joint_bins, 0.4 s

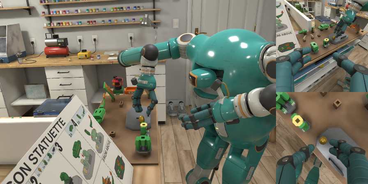R joints 77 51 -51 130 -106 97 -20, 390 -84 971, 25 14 -96, 35 -94 -5, 34, tips 0 -26 145, 12 25 147, -12 24 147. L joints 9 74 14 130 -64 51 -122, 383 202 1062, 36 -83 -43, -91 -41 4, 50, tips 0 34 146, 12 -33 147, -12 -33 147. Torso joints 466. Base. Camera 776 667 1372, -41 -84 -36, -89 45 -5

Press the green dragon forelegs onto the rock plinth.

140 115 137 102 146 137 169 133 128 123 129 128 134 128 128 133 128 128 128 128 128 128 128 128 102 128 128 128 128 128 128 128 128 128 128 128 128 128
